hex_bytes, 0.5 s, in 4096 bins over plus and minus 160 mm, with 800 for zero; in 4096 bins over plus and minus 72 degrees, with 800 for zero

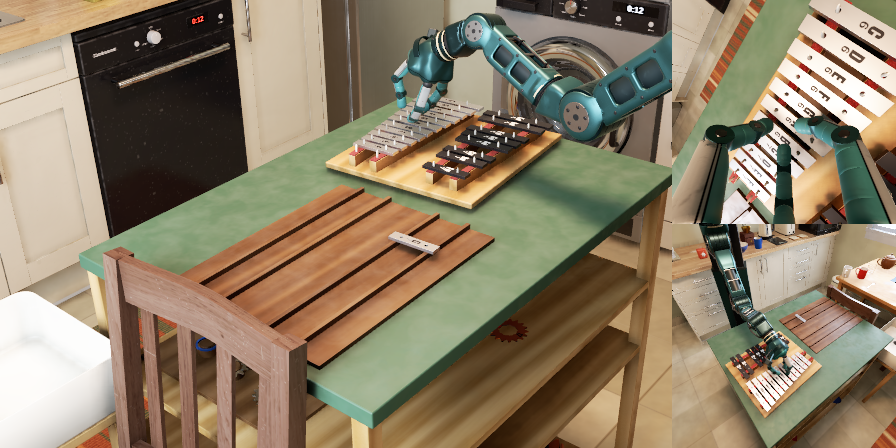R 121 718 1766, -30 91 27, 78 40 -49, 31, tips 0 -23 153, 20 12 153, -21 12 153. Base. Camera 802, -2 48 87, 100 5 0

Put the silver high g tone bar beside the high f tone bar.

4CC9486118509BA37CCA7800800800800800800813800806800800800
